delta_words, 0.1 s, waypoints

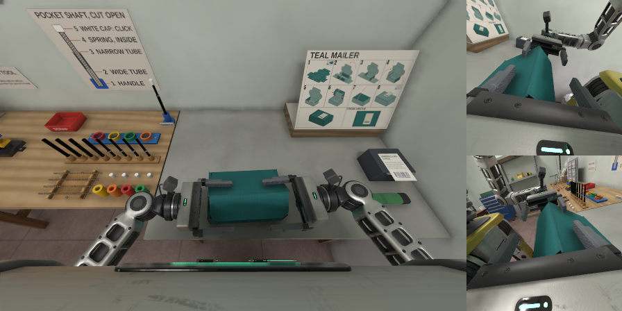R 97 404 132, -99 10 -5, -5 3 100, 110. L -12 405 127, 99 11 5, 5 -3 -100, 110. Base. Head 0 55. Camera 1326, 0 82 57, 100 0 0

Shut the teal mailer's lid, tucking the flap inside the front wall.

R left 1 down 6 away 17 tipaway 7 ccw 1 tipright 1 close 44 L left 1 down 6 away 16 tipaway 8 cw 1 tipleft 2 close 44 B501500500 E495496
